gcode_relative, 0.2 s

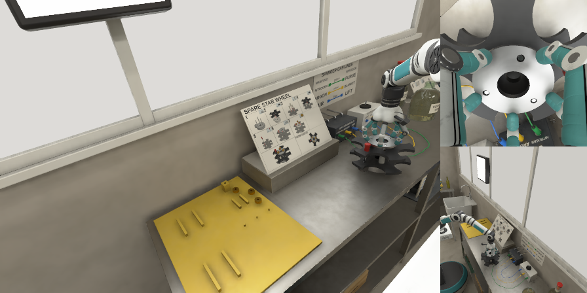R 483 -540 962, 0 0 -100, 100 3 0, 91, tips 0 -54 146, 52 -17 146, 33 42 146, -33 42 146, -50 -18 146. Base. Camera 105 424 1489, 78 -39 -48, -52 -84 -16

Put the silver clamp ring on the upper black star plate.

G91 G1 X1.4 Y-0.1 Z-10.2 A0.0 B0.0 C0.0 S76.3
